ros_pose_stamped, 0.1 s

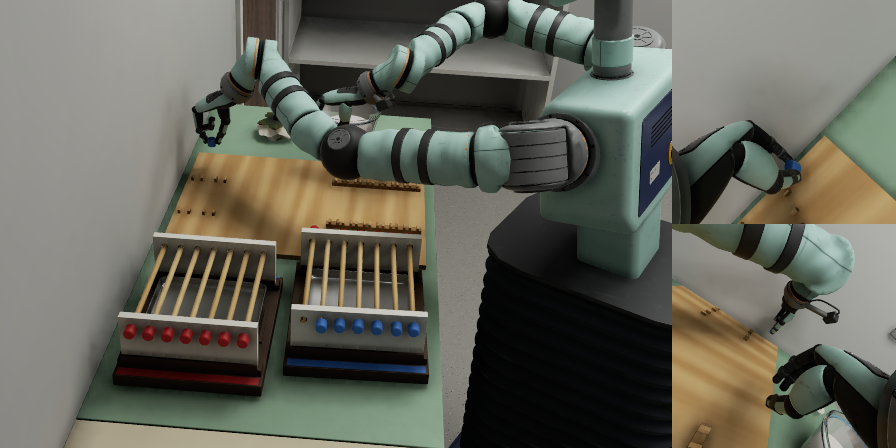R 554 112 93, 18 22 -96, 94 25 24, 14, tips 13 26 105, 20 53 105, 6 53 105. L 735 237 74, 0 -1 -100, -86 -51 0, 4, tips 13 -28 104, 13 -50 106, 6 -37 55. Base. Camera -315 1404 890, 45 -71 -54, -82 -56 4
right_pose: {position: {x: 0.5535, y: 0.1124, z: 0.0928}, orientation: {x: 0.594, y: 0.792, z: 0.144, w: 0.007}}
right_gripper: {position: 0.0143}
right_thumb: {thumb_x: 0.0127, thumb_y: 0.0257, thumb_z: 0.1047}
right_index: {index_x: 0.0202, index_y: 0.0527, index_z: 0.1055}
right_middle: {middle_x: 0.0057, middle_y: 0.0526, middle_z: 0.1049}
left_pose: {position: {x: 0.7346, y: 0.2372, z: 0.0737}, orientation: {x: 0.868, y: -0.497, z: 0.002, w: 0.002}}
left_gripper: {position: 0.0036}
left_thumb: {thumb_x: 0.0127, thumb_y: -0.0276, thumb_z: 0.1044}
left_index: {index_x: 0.0134, index_y: -0.0504, index_z: 0.1055}
left_middle: {middle_x: 0.0058, middle_y: -0.0371, middle_z: 0.0547}
base: {forward: 0.0000, left: 0.0000, turn_left: 0.000}

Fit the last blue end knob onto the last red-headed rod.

right_pose: {position: {x: 0.5535, y: 0.1125, z: 0.0927}, orientation: {x: 0.594, y: 0.791, z: 0.143, w: 0.006}}
right_gripper: {position: 0.0148}
right_thumb: {thumb_x: 0.0128, thumb_y: 0.0257, thumb_z: 0.1047}
right_index: {index_x: 0.0208, index_y: 0.0529, index_z: 0.1051}
right_middle: {middle_x: 0.0057, middle_y: 0.0527, middle_z: 0.1049}
left_pose: {position: {x: 0.7167, y: 0.2379, z: 0.1138}, orientation: {x: 0.868, y: -0.497, z: 0.001, w: 0.003}}
left_gripper: {position: 0.0006}
left_thumb: {thumb_x: 0.0145, thumb_y: -0.0405, thumb_z: 0.1005}
left_index: {index_x: 0.0153, index_y: -0.0378, index_z: 0.1012}
left_middle: {middle_x: 0.0058, middle_y: -0.0371, middle_z: 0.0530}
base: {forward: 0.0001, left: -0.0001, turn_left: -0.001}
